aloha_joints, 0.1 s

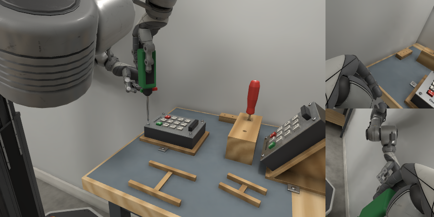R joints 32 50 -33 138 88 -82 -29, 409 -126 1118, 0 0 -100, -27 96 0, 36, tips 14 23 134, 25 74 135, 6 75 135, -11 75 131. L joints -9 34 -53 130 -22 -54 108, 399 76 980, 22 -69 -69, -92 -38 9, 3, tips 17 -36 122, 18 -65 124, 7 -47 81, -11 -44 71. Torso joints 919. Base. Camera 365 -743 1230, 15 92 -36, 99 -15 1
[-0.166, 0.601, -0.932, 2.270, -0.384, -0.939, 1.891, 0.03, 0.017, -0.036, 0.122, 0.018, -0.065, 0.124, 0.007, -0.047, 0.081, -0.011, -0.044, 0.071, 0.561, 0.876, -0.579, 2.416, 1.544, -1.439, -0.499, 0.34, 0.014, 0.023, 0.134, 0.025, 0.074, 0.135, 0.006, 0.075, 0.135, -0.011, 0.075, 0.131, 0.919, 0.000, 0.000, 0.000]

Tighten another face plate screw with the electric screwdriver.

[-0.166, 0.601, -0.932, 2.270, -0.384, -0.938, 1.891, 0.03, 0.017, -0.036, 0.122, 0.019, -0.065, 0.123, 0.007, -0.047, 0.081, -0.010, -0.044, 0.072, 0.561, 0.873, -0.582, 2.414, 1.540, -1.439, -0.500, 0.20, 0.015, 0.066, 0.117, 0.022, 0.051, 0.127, 0.006, 0.063, 0.131, -0.011, 0.068, 0.129, 0.919, 0.000, 0.000, 0.000]
